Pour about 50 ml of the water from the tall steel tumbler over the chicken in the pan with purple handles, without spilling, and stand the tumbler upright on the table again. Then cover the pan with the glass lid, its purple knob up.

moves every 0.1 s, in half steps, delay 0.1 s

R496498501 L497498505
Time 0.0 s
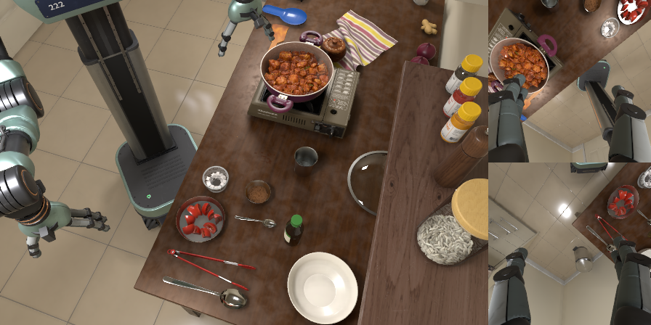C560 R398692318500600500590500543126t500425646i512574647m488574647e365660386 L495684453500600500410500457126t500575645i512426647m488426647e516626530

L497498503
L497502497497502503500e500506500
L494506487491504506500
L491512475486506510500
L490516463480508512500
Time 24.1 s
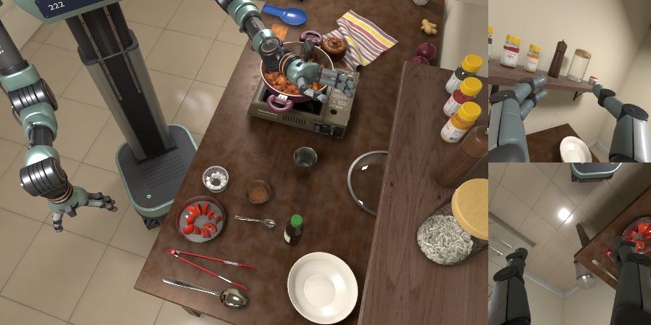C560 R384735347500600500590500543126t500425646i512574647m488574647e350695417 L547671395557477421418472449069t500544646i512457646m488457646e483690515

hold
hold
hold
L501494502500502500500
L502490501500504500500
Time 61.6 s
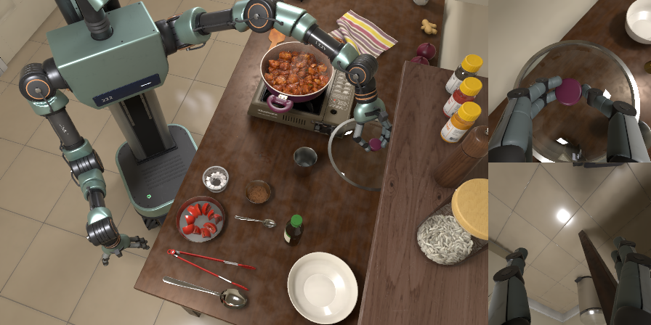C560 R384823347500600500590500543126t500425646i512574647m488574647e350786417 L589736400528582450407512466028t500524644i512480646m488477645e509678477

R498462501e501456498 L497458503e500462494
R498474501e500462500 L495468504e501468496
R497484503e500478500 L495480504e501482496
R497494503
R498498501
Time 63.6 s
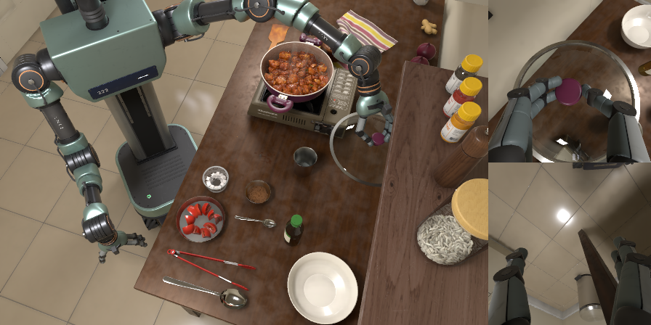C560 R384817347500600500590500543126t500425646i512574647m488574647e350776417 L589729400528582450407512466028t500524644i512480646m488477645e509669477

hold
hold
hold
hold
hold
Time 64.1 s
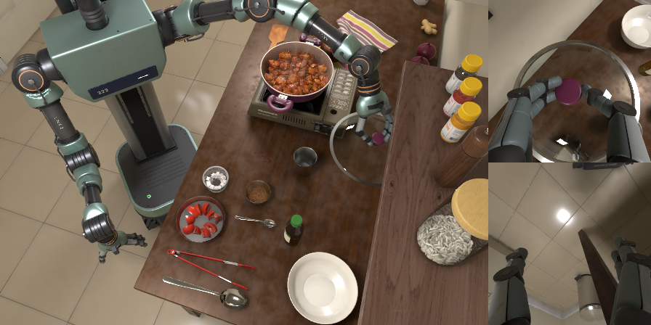C560 R384817347500600500590500543126t500425646i512574647m488574647e350776417 L589729400528582450407512466028t500524644i512480646m488477645e509669477

hold
hold
hold
hold
Li500526490m500524490
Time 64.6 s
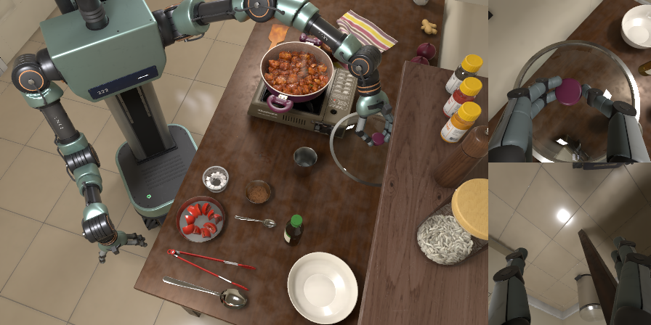C560 R384817347500600500590500543126t500425646i512574647m488574647e350776417 L589729400528582450407512466028t500524644i512480646m488477645e509669477

hold
hold
hold
hold
hold
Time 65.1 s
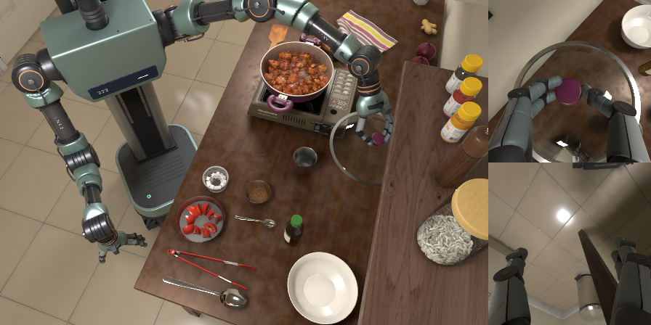C560 R384817347500600500590500543126t500425646i512574647m488574647e350776417 L589729400528582450407512466028t500524644i512480646m488477645e509669477

hold
hold
hold
hold
hold
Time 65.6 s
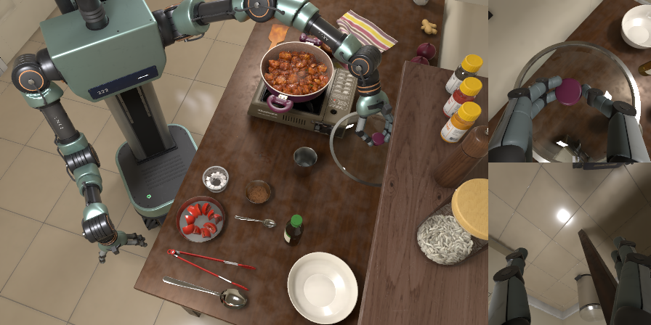C560 R384817347500600500590500543126t500425646i512574647m488574647e350776417 L589729400528582450407512466028t500524644i512480646m488477645e509669477

hold
hold
hold
hold
hold
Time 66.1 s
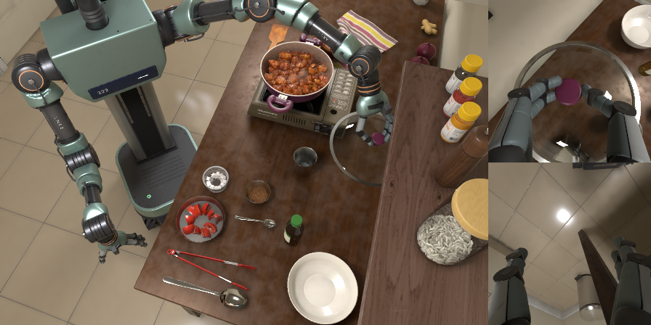C560 R384817347500600500590500543126t500425646i512574647m488574647e350776417 L589729400528582450407512466028t500524644i512480646m488477645e509669477

hold
hold
hold
hold
L496492507499496498500
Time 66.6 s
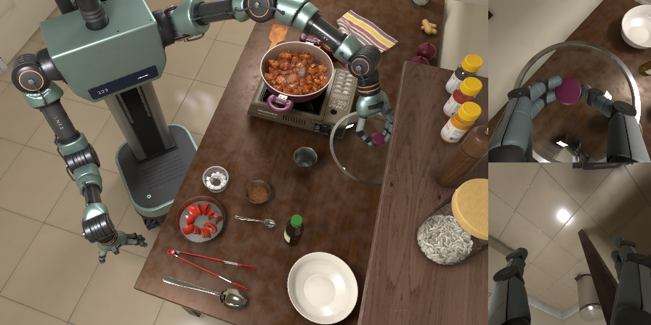C560 R384817347500600500590500543126t500425646i512574647m488574647e350776417 L589729400528582450407512466028t500524644i512480646m488477645e509669477

L493490512499492498500
L490486517497486497500
L487482522495482497500
L482480526495480497500
L478480527495478497500
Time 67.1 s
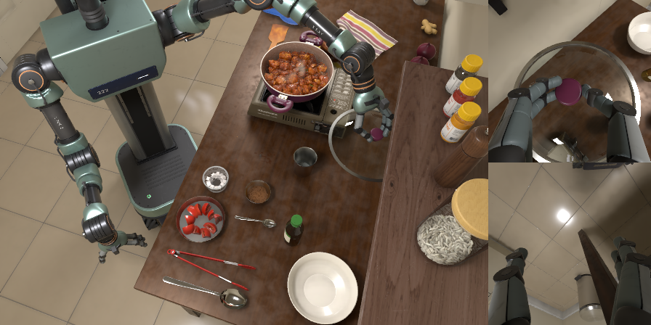C560 R384817347500600500590500543126t500425646i512574647m488574647e350776417 L588727404535580452411512455028t500524644i512480646m488477645e508665483

L477482529498476499500
L477484531500476500500
L478486535502474499500
L478488535502474499500
L476488534500474500500
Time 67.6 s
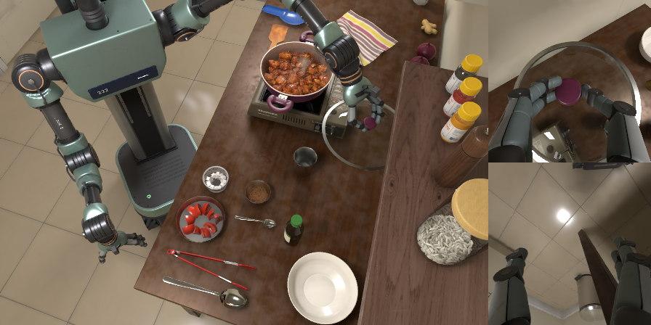C560 R384817347500600500590500543126t500425646i512574647m488574647e350776417 L583725412546579460424513437028t500524644i512480646m488477645e506658494

L473490536500472500500
L469490539500470500500
L468492542500468500500
L465492547500464500500
L462496550500462500500
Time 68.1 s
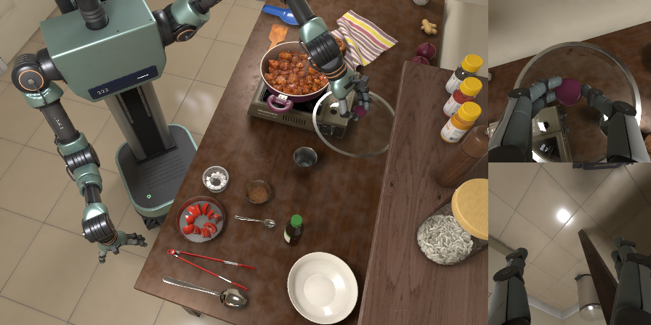C560 R384817347500600500590500543126t500425646i512574647m488574647e350776417 L577724423555579474444513418028t500524644i512480646m488477645e505656503

L460496550500462500500
L458498551500462500500
L456500551500462500500
L456502551502462499500
L457502553502462499500
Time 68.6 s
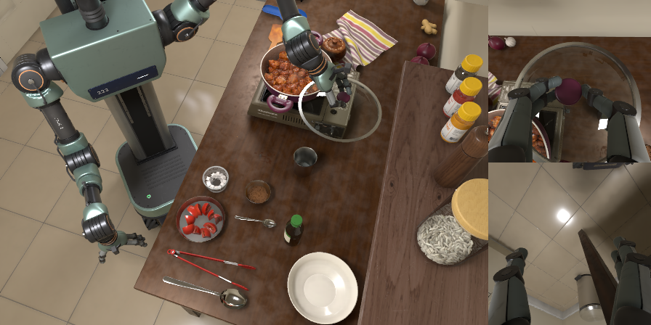C560 R384817347500600500590500543126t500425646i512574647m488574647e350776417 L566725438562579497479513403028t500524644i512480646m488477645e503655512

L458502551500464500500
L462502544500468500500
L469502538501474502500
L476500527501482502500
L484498517500488500500
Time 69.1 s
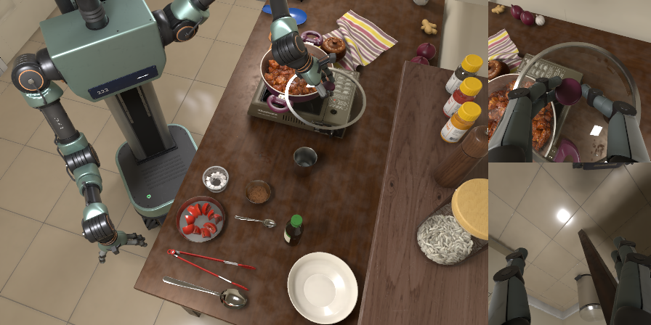C560 R384817347500600500590500543126t500425646i512574647m488574647e350776417 L558726449560579513504512401028t500524644i512480647m488477645e503656515

L490496509
hold
L496494501
hold
hold
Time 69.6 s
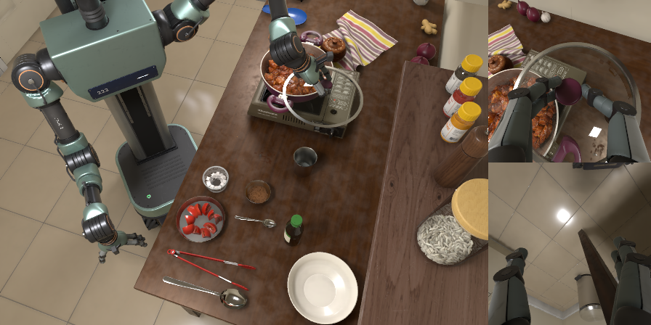C560 R384817347500600500590500543126t500425646i512574647m488574647e350776417 L557726450560579515508512401028t500524644i512480647m488477645e504656515

hold
R498494501 L496496501
R498490501e501490498 Le502490493
R498484501e499482498 Le504486493
R496480501e500478500 Le506484492
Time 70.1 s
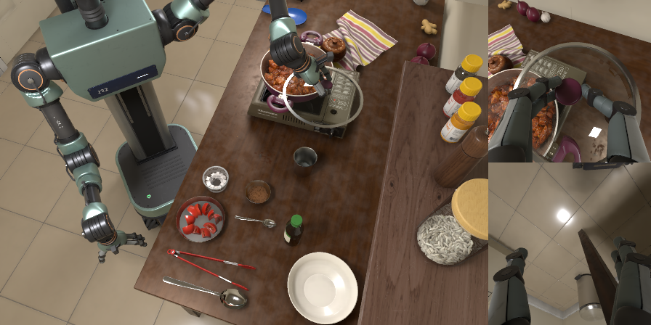C560 R384815347500600500590500543126t500425646i512574647m488574647e350776417 L557726450560579515508513401028t500524644i512480647m488477645e504656515

R497476503e499476498 Le506484492
R498472501e501474498 Le508482492
R498470501e501468498 Le508480492
R498464501e501464498 Le509476489
R498462501e501462498 Le509472489
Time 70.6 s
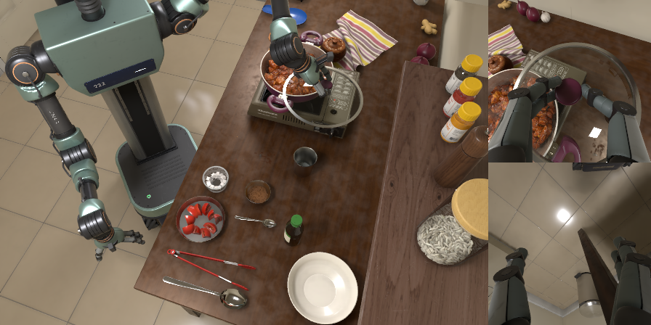C560 R384807347500600500590500543126t500425646i512574647m488574647e350767417 L557727450560579515508512401028t500524644i512480647m488477645e507650514

R498460501e501460498 Le511472487
R498458501e501458498 L494496502e510470485
R497456503e501458498 Le510470483
R497454503e501458498 Le508468483
R498454501e501456498 Le507466481
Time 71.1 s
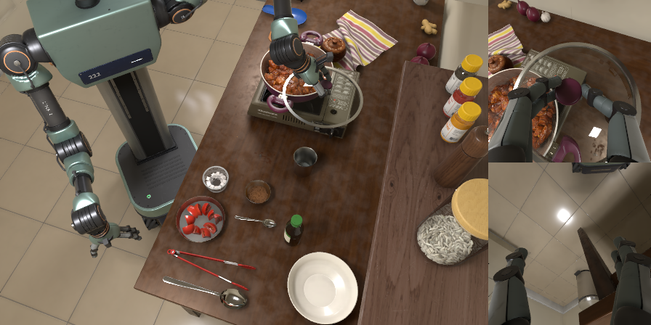C560 R384797347500600500590500543126t500425646i512574647m488574647e350758417 L557727450560579515508513401028t500524644i512480647m488477645e509645512

R498456501e501456498 Le507466479
R498456501e501456498 Le506464478
R496458501e501456498 Le506464476
R496460501e499458498 Le505464474
R496462501e499458498 Le505464474
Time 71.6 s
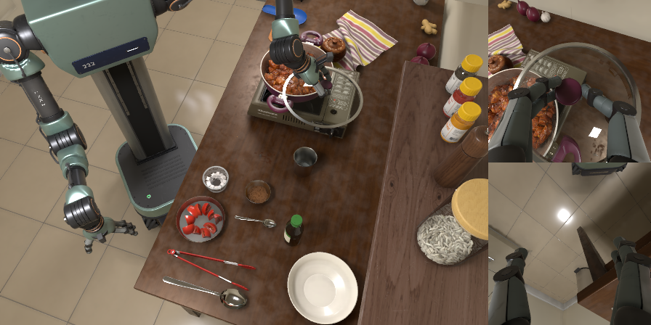C560 R384785347500600500590500543126t500425646i512574647m488574647e350746417 L557727450560579515508513401028t500524644i512480647m488477645e512637507

R496466501e501464498 Le503468474
R498470501e501470498 L496492501e502472477
R498472501e501474498 Le501476481
R498476501e501478498 Le502480483
R496480501e501482498
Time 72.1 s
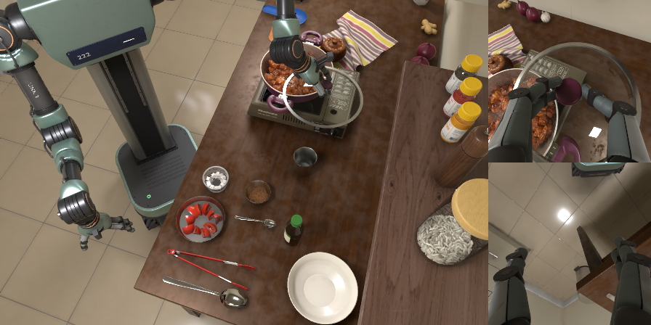C560 R384776347500600500590500543126t500425646i512574647m488574647e350736417 L557727450560579515508512401028t500524644i512480647m488477645e513628501

R496486501e501488498
Re501492498
hold
hold
hold
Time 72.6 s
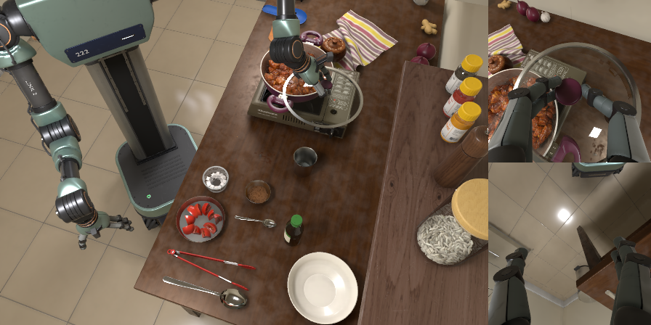C560 R384775347500600500590500543126t500425646i512574647m488574647e350734417 L557727450560579515508512401028t500524644i512480647m488477645e513627500

R499496502
hold
hold
R496498501
hold
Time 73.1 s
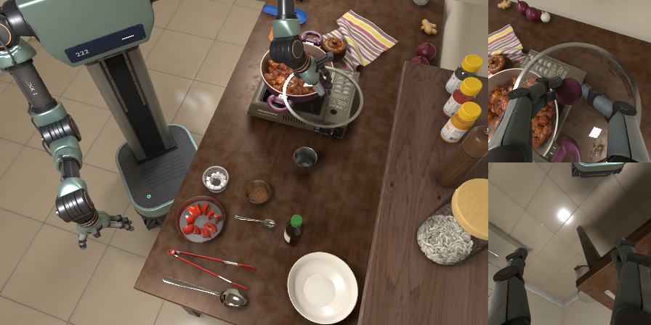C560 R384775347500600500590500543126t500425646i512574647m488574647e350734417 L557727450560579515508512401028t500524644i512480647m488477645e513627500

hold
hold
hold
L493492506499496498500
L492492510501492498500
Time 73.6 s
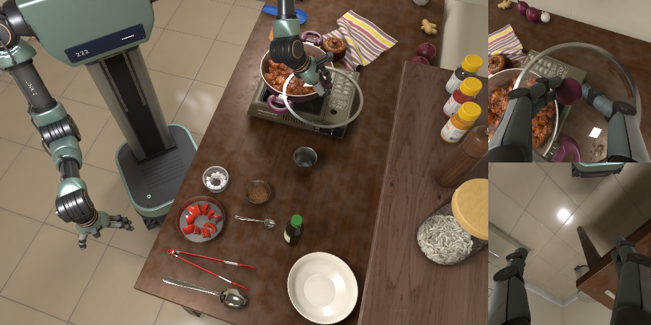C560 R384775347500600500590500543126t500425646i512574647m488574647e350734417 L557727450560579515508512401028t500524644i512480647m488477645e513627500

L488492518503488495500
L486492525502482493500
L484492531502474493500
L481492538502466493500
L479494539501464498500
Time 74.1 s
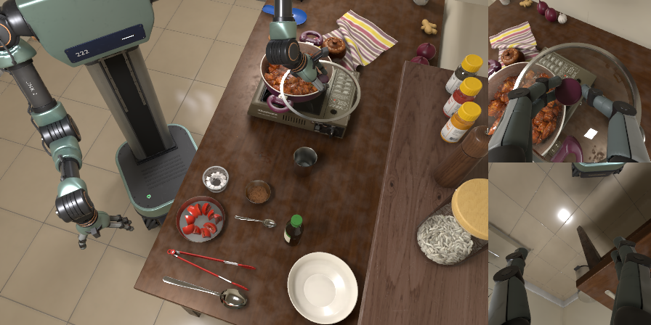C560 R384775347500600500590500543126t500425646i512574647m488574647e350734417 L555726456560576527526513404028t500524644i512480647m488477645e512626498

L479494539500464500500
L482496540500464500500
L481496538500466500500
L481496536500464500500
L481496536500464500500
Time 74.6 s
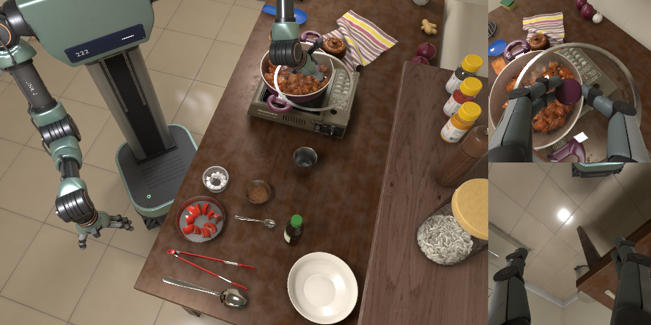C560 R384775347500600500590500543126t500425646i512574647m488574647e350734417 L550726468546575547559513421028t500524644i512480647m488477645e513627498

L482498534500464500500
L482498534500464500500
L482496534502464499500
L482498534500466500500
L482498532500464500500
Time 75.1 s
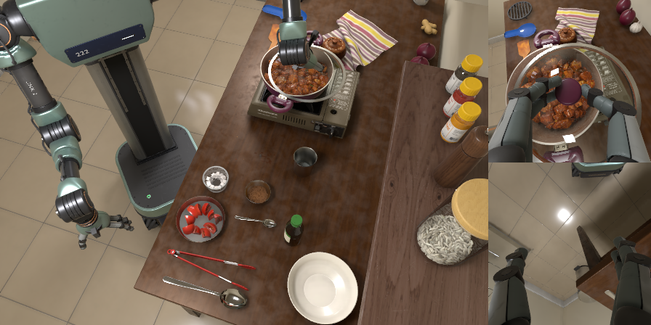C560 R384775347500600500590500543126t500425646i512574647m488574647e350734417 L546727477530575559580513442028t500524644i512480647m488477645e514629500

L482498532500464500500
L484498531502464499500t500470486i500527489
L483500529500464500500
L485500527499464498500
L485498527499466498500
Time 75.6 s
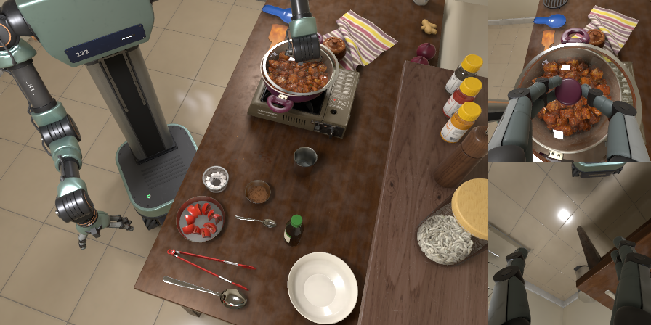C560 R384775347500600500590500543126t500425646i512574647m488574647e350734417 L542728485508575565595513473028t500524644i512480647m488477645e516634506

L487496522500472500500
L488498518500476500500
L491498513502484499500
L492496508502492499500
L495494504500496500500
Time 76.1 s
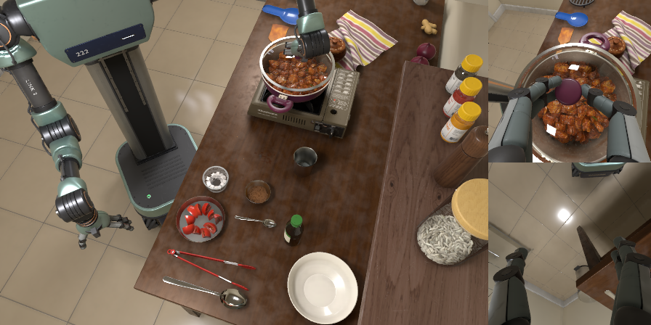C560 R384775347500600500590500543126t500425646i512574647m488574647e350734417 L539729490494575566599513494028t500524644i512480647m488477645e517640512

hold
hold
hold
hold
hold
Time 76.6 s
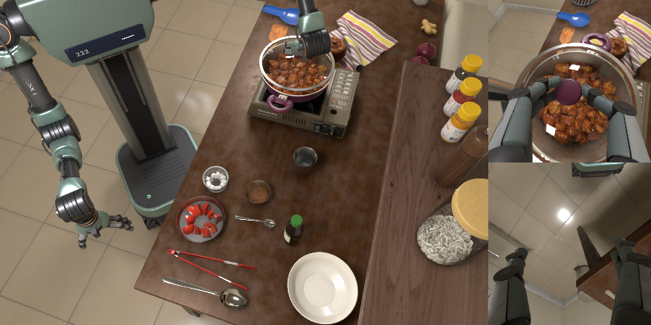C560 R384775347500600500590500543126t500425646i512574647m488574647e350734417 L539729490493575566599513495028t500524644i512480647m488477645e517640513

L496496501
L496500501
L498504501
L498506499
L498506499
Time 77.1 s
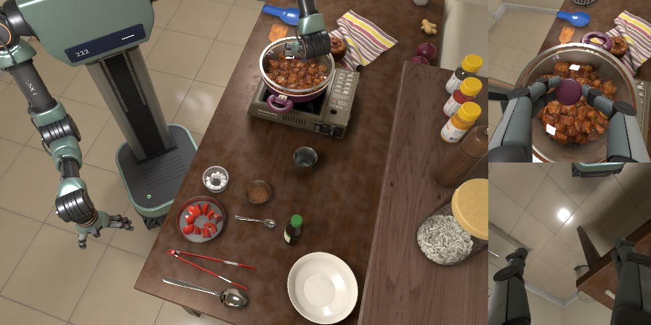C560 R384775347500600500590500543126t500425646i512574647m488574647e350734417 L539731490493575566599513495028t500524644i512480647m488477645e517640511

L498504501
L496504501
L496504501
L496504501
L496504501
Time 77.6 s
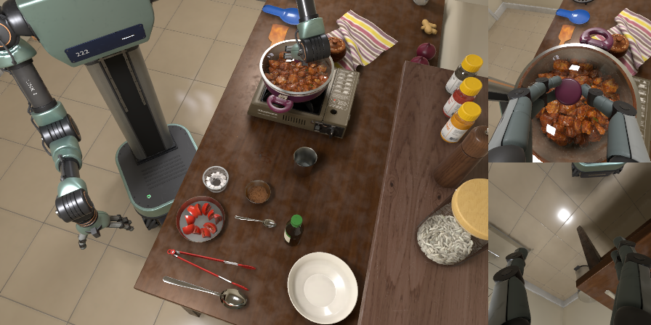C560 R384775347500600500590500543126t500425646i512574647m488574647e350734417 L539733490493575566599513495028t500524644i512480647m488477645e518639508

L496504501
L496504501
L496494501
hold
hold
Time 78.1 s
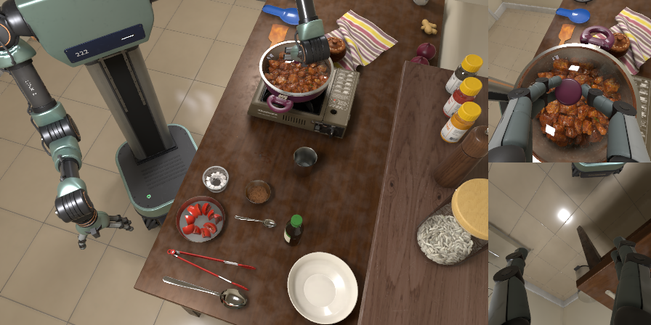C560 R384775347500600500590500543126t500425646i512574647m488574647e350734417 L539734489493575566599513495027t500524644i512480647m488478645e518639507

hold
hold
hold
hold
hold
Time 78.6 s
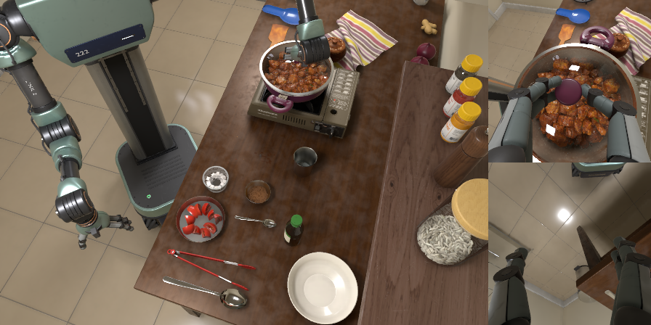C560 R384775347500600500590500543126t500425646i512574647m488574647e350734417 L539734490493575566599513495027t500524644i512480646m488478645e518639507

hold
L497496503t500480492i500518493m500515494
Lt500495499i500505499m500504499
Lt500501500i500499500m500499500
Lt500502500i500498500m500498500
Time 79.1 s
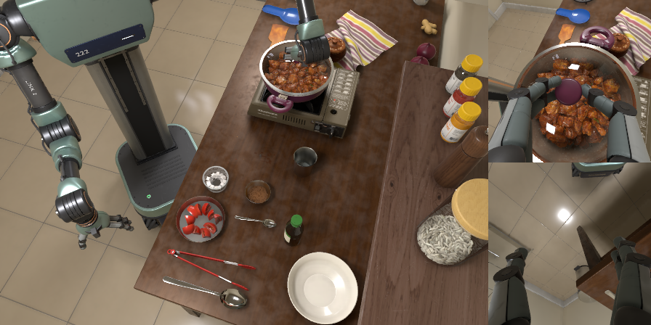C560 R384775347500600500590500543126t500425646i512574647m488574647e350734417 L539734490493575566599513495029t500525644i512480647m488477645e518640508

Lt500503500i500497500m500497500
Lt500505500i500494500m500495500
Lt500511500i500485499m500489500
Lt500508501i500487500m500487501
Li500492500m500493501
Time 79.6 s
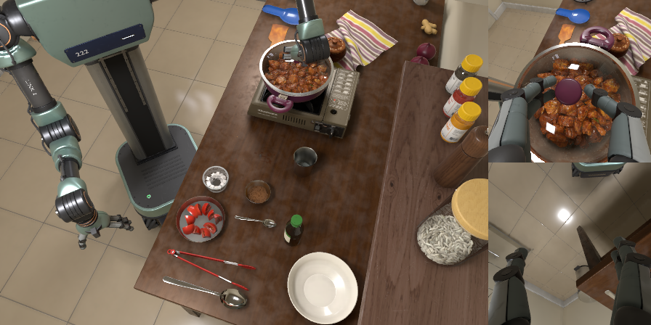C560 R384775347500600500590500543126t500425646i512574647m488574647e350734417 L539734490493575566599513495047t500533645i512469647m488469646e518640508

L498498501i500498500m500498501
L498496501t500506500i500494500m500496500
L498488499t500509500i500491500m500492500
L496476495i500492500
L499460482m500495500
